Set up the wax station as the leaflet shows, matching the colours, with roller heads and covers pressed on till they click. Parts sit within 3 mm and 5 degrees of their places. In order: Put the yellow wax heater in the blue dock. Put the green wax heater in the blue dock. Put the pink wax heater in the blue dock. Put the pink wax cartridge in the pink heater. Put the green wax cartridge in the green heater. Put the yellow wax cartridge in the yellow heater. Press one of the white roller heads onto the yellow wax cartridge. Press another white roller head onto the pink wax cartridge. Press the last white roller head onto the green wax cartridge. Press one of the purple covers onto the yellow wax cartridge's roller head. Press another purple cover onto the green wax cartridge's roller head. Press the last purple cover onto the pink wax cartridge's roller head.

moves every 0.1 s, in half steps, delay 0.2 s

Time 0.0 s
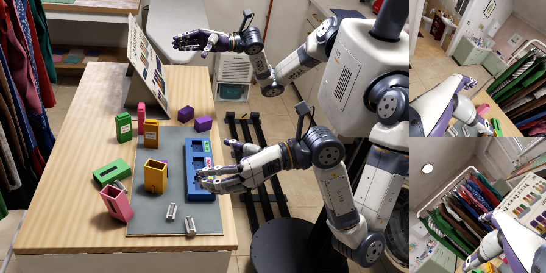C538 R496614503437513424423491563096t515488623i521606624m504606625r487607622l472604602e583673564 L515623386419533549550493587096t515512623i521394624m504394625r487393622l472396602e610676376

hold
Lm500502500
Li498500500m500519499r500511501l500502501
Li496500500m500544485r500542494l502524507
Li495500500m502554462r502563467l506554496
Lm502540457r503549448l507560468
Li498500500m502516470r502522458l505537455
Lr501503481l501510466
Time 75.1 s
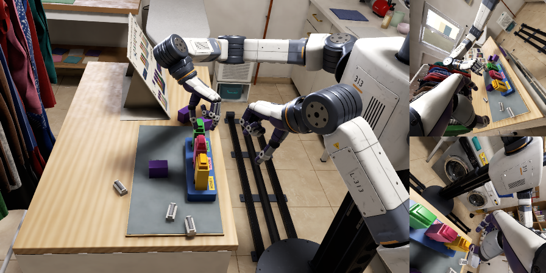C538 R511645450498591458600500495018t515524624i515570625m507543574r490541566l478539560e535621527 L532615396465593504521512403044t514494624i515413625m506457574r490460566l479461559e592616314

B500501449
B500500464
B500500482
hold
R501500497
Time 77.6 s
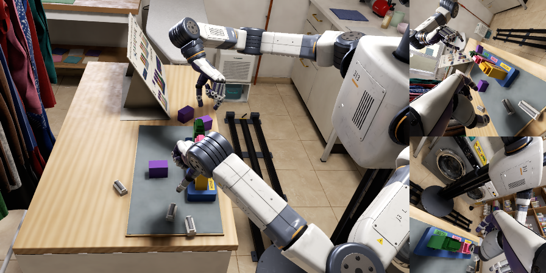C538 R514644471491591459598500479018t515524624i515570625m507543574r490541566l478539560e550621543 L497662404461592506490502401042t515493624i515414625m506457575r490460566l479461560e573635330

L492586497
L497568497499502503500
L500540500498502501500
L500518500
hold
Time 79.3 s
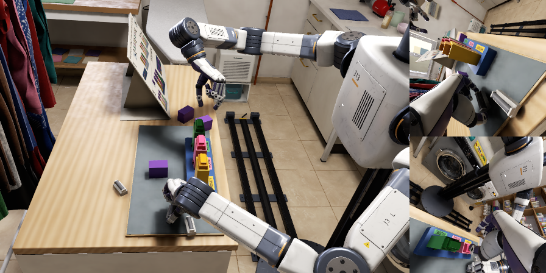C538 R514644471491591459598500479018t515524624i515570625m507543574r490541566l478539560e550621543 L492690403459591504489500401032t515486625i515421625m506457574r490460566l479461560e575646335

Lt500496500i500505500
Lt501491499i501510499m500500499r500500499l500500499
Lt501480496i502520496m500500497r500500497l501500497
Lt503471492i504528491m500500497
Lm500500497r500500497l501499497
Lt502470492i503530491m500500497r500500497l501500497
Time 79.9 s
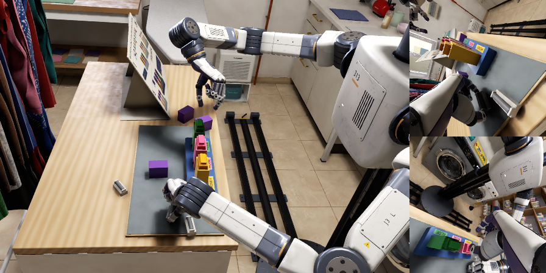C538 R514645471491591459598500479018t515524624i515570625m507543574r490541566l478539560e550621543 L492690403459591504489500401025t515482624i515426626m506456572r490460564l479461557e575646335

Lm500500497r500500497l500500498
Li503529491m500500497r500500497l500500498
hold
L500486500m500500497r500499497l500499498
L500464500
L502434504500498500500m500500497l500499498e492470486
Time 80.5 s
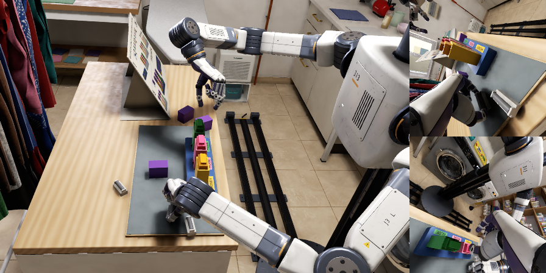C538 R514645471491591459598500479018t515524624i515570625m507543574r490541566l478539560e550621543 L492690403459591504489500401025t515482624i514426625m506456567r491460559l479460554e575646335

L509410509500496500500m500499498r499499499e490462483
L515396519500494500500e488460483
L526394532502492499500e486464489
L534400546502490499500m500499499r500499499l500499499
L544408557502488499500
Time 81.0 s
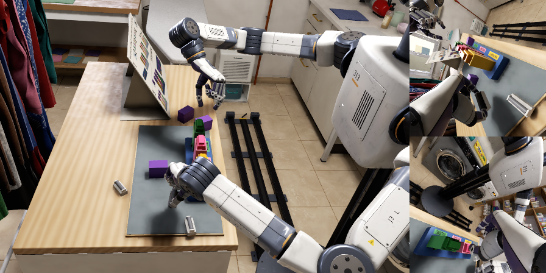C538 R514645471491591459598500479018t515524624i515570625m507543574r490541566l478539560e550622543 L494671406459591503492500400026t515482624i514426625m506456563r490459557l478459552e572638332

L553426568502486499500
L559444576502484499500
L556472574502484499500
L544500559502486499500
L528514538502490499500
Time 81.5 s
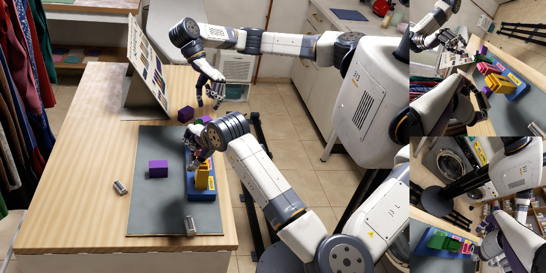C538 R514644471491591459598500479018t515524624i515570625m507543574r490541566l478539560e550622543 L507652422459591500503501400026t515482624i514426625m506455563r490458556l478458551e568633335

L515512518500494500500
L504506505
hold
hold
hold
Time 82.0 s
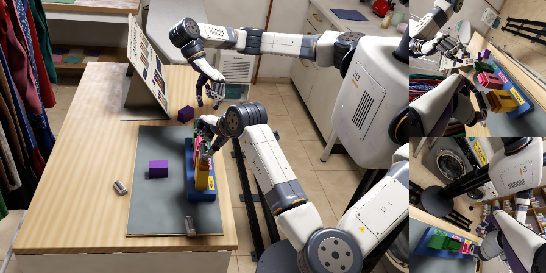C538 R514645471491591459598500479018t515524624i515570625m507543574r490541566l478539560e550622543 L512653428459591497510501401026t515482624i514426625m506455563r490458556l478458551e567635337

L500502500499502498500
L500506500497504499500
L500510500
L500512500498504501500t501470491r500499500
L500514500
L500514500
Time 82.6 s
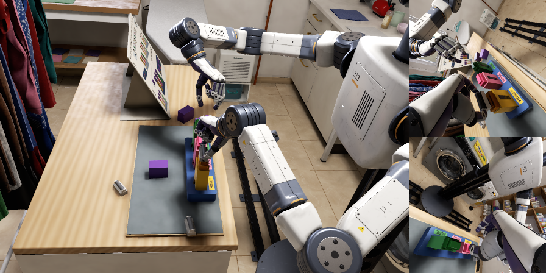C538 R514645471491591459598500479018t515524624i515570625m507543574r490541566l478539560e550622543 L512655428459591497508500400026t514482624i514426625m506455563r490458556l478458551e567635337

L500512500
L500514500
L500516500
L499518498
L499522498
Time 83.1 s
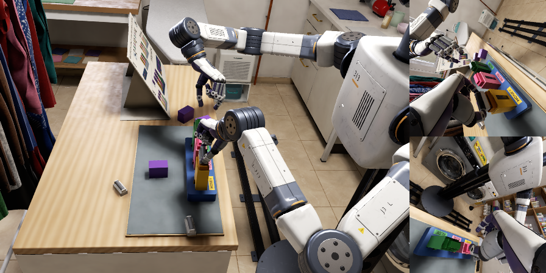C538 R514644471491591459598500479018t515524624i515570625m507543574r490541566l478539560e550622543 L512657428459591497507500400026t512482624i514426625m506455563r490457556l478458551e567636337

hold
L499520498t506470492
hold
hold
L499516498499500498500
L502512499499498503500
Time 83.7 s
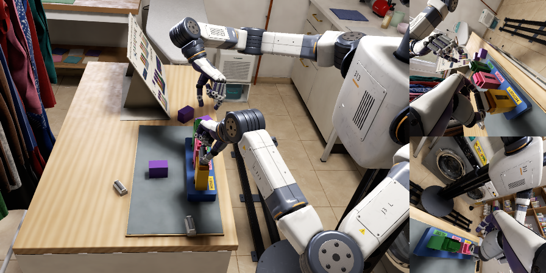C538 R514644471491591459598500479018t515524624i515570625m507543574r490541566l478539560e550622543 L512658428458591497507501400026t511481624i514426625m506455563r490457556l478458551e568637337

L502508499502498508500t507470492
L504504498502498510500
L504500498503496512500
L504502500503494516500
L504504500503494516500
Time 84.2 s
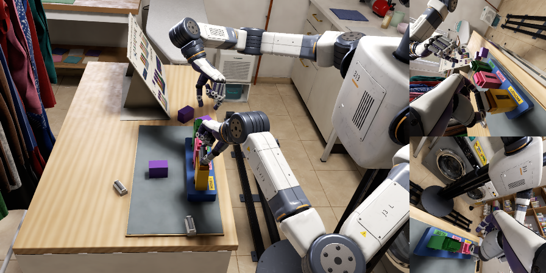C538 R514645471491591459598500479018t515524624i515570625m507543574r490541566l478539560e550622543 L512657428451587497510502401026t512482624i514426625m506455563r490457556l478458551e570638335

L504508500501498513500
L502512499
L500516500
L498520501t506470492
L497524499
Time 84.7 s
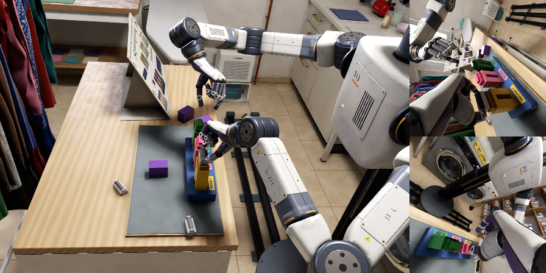C538 R514644471491591459598500479018t515524624i515570625m507543574r490541566l478539560e550622543 L512658428444583498511504401026t512482624i514426625m506455563r490457556l478458551e572640334

hold
L497518499
hold
Lt509470492
hold
L497512499t506482497i503518496
L500504500499500498500t501497500i501503500
L500500500500500500500t500502500i500498500
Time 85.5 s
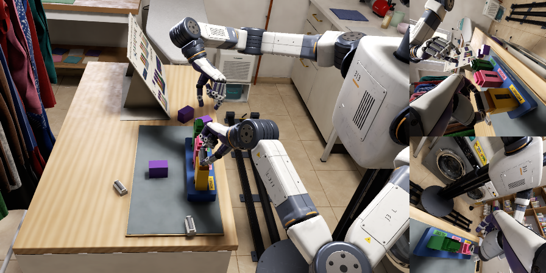C538 R514644471491591459598500479018t515524624i515570625m507543574r490541566l478539560e550622543 L512659428444583497511504401026t511482624i514426625m506455563r490457556l478458551e572641334

L500500500t500503500i500497500
Lt501507500i500493500m500501502r500501501l500501501
Lt503506500i501493500m500501505r500502504
Lt503503500i501497500m500500506l501502505
Lm500500506r500501507l501501504
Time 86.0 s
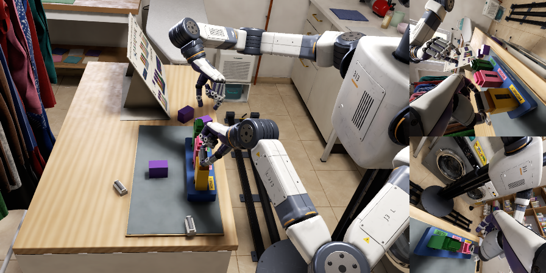C538 R514645471491591459598500479018t515524624i515570625m507543574r490541566l478539560e550622543 L512659428444583497511504401035t512487624i514420625m506455564r490458557l478459551e572641334

Lt501499500m500500506
Lm500501505r500500504l501501503
R496500511500508500500 L504490500r500500502
R494500525500518500500 L509476500r500500502l500501502
R491498537501528502500 L516462501l500500502
